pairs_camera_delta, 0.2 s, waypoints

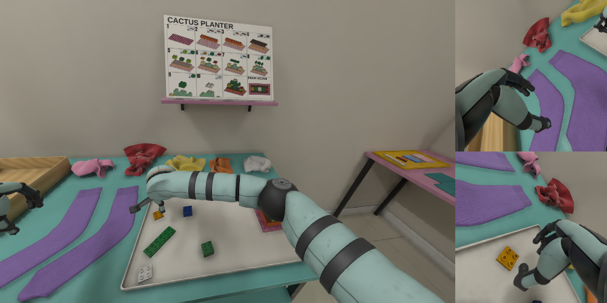R -244 192 542, -6 86 51, -57 -45 69, 27, tips 13 12 91, 13 67 91, 5 37 62. L -443 141 332, -6 86 51, 32 50 -80, 53, tips 13 -6 104, 18 -72 106, 3 -72 105. Base. Head -15 18. Camera 503, 6 -86 -51

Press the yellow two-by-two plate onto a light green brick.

R: position x=-6 y=+23 z=+4 rotation rx=+0.0 ry=+0.0 rz=-0.1 grip=+1 thumb thumb_x=+0 thumb_y=+0 thumb_z=+0 index index_x=+0 index_y=+0 index_z=+0 middle middle_x=+0 middle_y=+0 middle_z=+0 | L: position x=+0 y=+0 z=+0 rotation rx=+0.0 ry=+0.0 rz=+0.1 grip=+1 thumb thumb_x=+0 thumb_y=-1 thumb_z=+0 index index_x=+0 index_y=-1 index_z=+0 middle middle_x=+0 middle_y=+0 middle_z=+0 | base forward=+0 left=+0 turn_left=+0.0 | head pan=+0.0 tilt=+0.1
